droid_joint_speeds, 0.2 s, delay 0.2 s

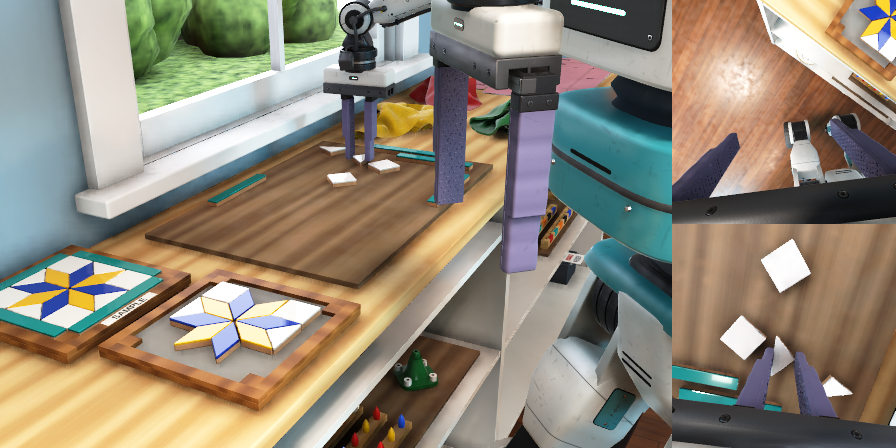R joints 90 108 -110 82 -87 70 -78, 216 -685 32, 0 0 -100, 79 -62 0, 29. L joints 102 49 -80 125 108 -101 78, 340 180 252, 0 0 -100, 0 -100 0, 128. Torso joints 336. Base. Camera 571 701 485, -20 -90 -39, -97 22 -2

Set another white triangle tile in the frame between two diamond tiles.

[0.21, 0.06, 0.03, 0.44, -0.22, 0.21, 0.72, 0.82, 0.00, 0.00, 0.00, 0.00, -0.01, 0.00, 0.00, 0.00, 0.002, 0.000, 0.000, 0.00]
